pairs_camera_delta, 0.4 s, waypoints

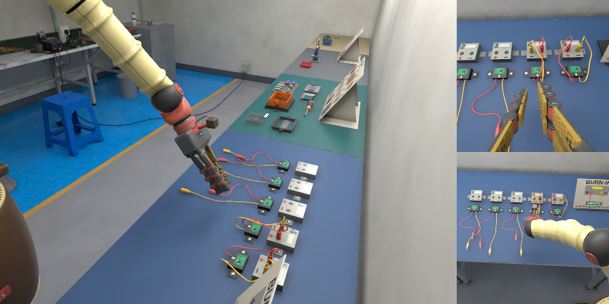R -16 86 867, 51 83 23, -36 45 -82, 20. Base. Camera 639, 5 -86 -50

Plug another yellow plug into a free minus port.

position x=-65 y=-19 z=+78 rotation rx=+9.4 ry=-11.6 rz=+20.8 | base forward=+0 left=+0 turn_left=+0.0
